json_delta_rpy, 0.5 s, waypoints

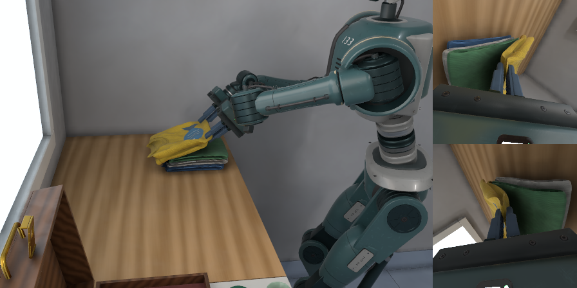R 563 -186 119, 64 40 -65, -62 -24 -75, 7. L 507 -57 120, 74 13 -65, 61 26 75, 7. Base. Camera 174 1344 716, 20 -90 -40, -97 -23 2

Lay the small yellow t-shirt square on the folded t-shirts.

{"right": {"position": {"x": -26.0, "y": -13.9, "z": -28.7}, "rotation": {"roll": 1.6, "pitch": -4.1, "yaw": -0.3}, "grip": 0.05}, "left": {"position": {"x": -25.9, "y": -12.1, "z": -29.6}, "rotation": {"roll": 1.8, "pitch": -3.6, "yaw": -0.1}, "grip": 0.05}, "base": {"forward": 0.1, "left": 0.1, "turn_left": 0.0}}
